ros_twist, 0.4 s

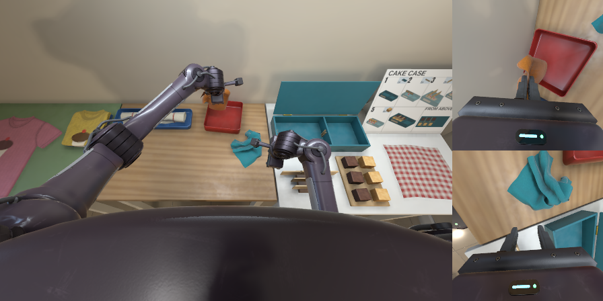R 430 -179 111, 27 0 -96, 94 -19 27, 42. L 706 33 183, 56 -4 -83, -82 -8 -56, 3. Base. Head 0 62. Camera 120 0 756, 47 0 -88, 0 -100 0

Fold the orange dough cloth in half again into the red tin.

right_twist: {linear: {x: 0.000, y: -0.002, z: 0.000}, angular: {x: 0.00, y: 0.00, z: 0.00}}
right_gripper: {position: 0.042}
left_twist: {linear: {x: 0.112, y: -0.067, z: 0.002}, angular: {x: 0.18, y: -0.14, z: -0.34}}
left_gripper: {position: 0.000}
cmd_vel: {linear: {x: 0.000, y: 0.000}, angular: {z: 0.000}}
head: {pan: 0.00, tilt: 0.00}
